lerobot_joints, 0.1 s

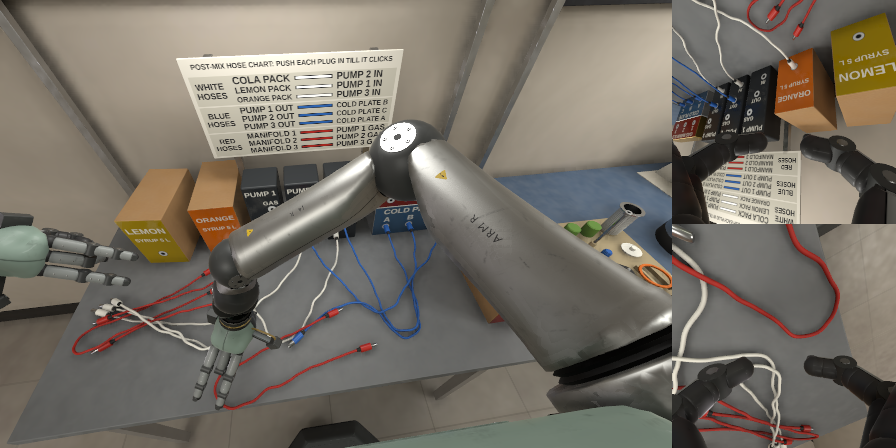R joints 93 -12 -119 93 -46 3 38, 354 187 96, -9 24 -97, -92 36 18, 40, tips 0 -34 132, 23 102 129, 0 23 131, -23 103 129. L joints 78 100 -72 124 -52 11 -5, 492 390 333, 55 -39 -74, 57 82 0, 25, tips 0 22 129, 23 -101 130, 0 -21 130, -23 -101 131. Torso joints 815. Base. Camera 132 -6 739, 66 -9 -74, -13 -99 0
{"right_j1.pos": 93.5, "right_j2.pos": -12.0, "right_j3.pos": -118.6, "right_j4.pos": 93.4, "right_j5.pos": -45.5, "right_j6.pos": 3.2, "right_j7.pos": 37.9, "right_grip.pos": 32, "right_thumb_x.pos": 0.0, "right_thumb_y.pos": -34.0, "right_thumb_z.pos": 131.9, "right_index_x.pos": 23.0, "right_index_y.pos": 102.4, "right_index_z.pos": 129.1, "right_middle_x.pos": 0.0, "right_middle_y.pos": 23.5, "right_middle_z.pos": 130.7, "right_ring_x.pos": -23.0, "right_ring_y.pos": 102.5, "right_ring_z.pos": 129.0, "left_j1.pos": 77.9, "left_j2.pos": 99.6, "left_j3.pos": -72.3, "left_j4.pos": 123.8, "left_j5.pos": -51.5, "left_j6.pos": 10.9, "left_j7.pos": -4.7, "left_grip.pos": 20, "left_thumb_x.pos": 0.0, "left_thumb_y.pos": 22.1, "left_thumb_z.pos": 128.7, "left_index_x.pos": 23.0, "left_index_y.pos": -101.2, "left_index_z.pos": 130.5, "left_middle_x.pos": 0.0, "left_middle_y.pos": -20.8, "left_middle_z.pos": 130.3, "left_ring_x.pos": -23.0, "left_ring_y.pos": -101.0, "left_ring_z.pos": 130.7, "t1.pos": 814.5, "forward.pos": 0.0, "left.pos": 0.0, "turn_left.pos": 0.0}

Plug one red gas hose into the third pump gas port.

{"right_j1.pos": 94.3, "right_j2.pos": -11.1, "right_j3.pos": -120.7, "right_j4.pos": 93.7, "right_j5.pos": -42.8, "right_j6.pos": 4.8, "right_j7.pos": 27.8, "right_grip.pos": 24, "right_thumb_x.pos": 0.0, "right_thumb_y.pos": -26.7, "right_thumb_z.pos": 129.1, "right_index_x.pos": 23.0, "right_index_y.pos": 102.9, "right_index_z.pos": 128.9, "right_middle_x.pos": 0.0, "right_middle_y.pos": 20.0, "right_middle_z.pos": 130.8, "right_ring_x.pos": -23.0, "right_ring_y.pos": 102.8, "right_ring_z.pos": 128.6, "left_j1.pos": 77.9, "left_j2.pos": 99.6, "left_j3.pos": -72.3, "left_j4.pos": 123.8, "left_j5.pos": -51.6, "left_j6.pos": 10.9, "left_j7.pos": -4.7, "left_grip.pos": 20, "left_thumb_x.pos": 0.0, "left_thumb_y.pos": 22.0, "left_thumb_z.pos": 128.7, "left_index_x.pos": 23.0, "left_index_y.pos": -102.4, "left_index_z.pos": 129.4, "left_middle_x.pos": 0.0, "left_middle_y.pos": -21.2, "left_middle_z.pos": 130.5, "left_ring_x.pos": -23.0, "left_ring_y.pos": -103.6, "left_ring_z.pos": 128.2, "t1.pos": 814.5, "forward.pos": 0.0, "left.pos": -0.1, "turn_left.pos": 0.0}
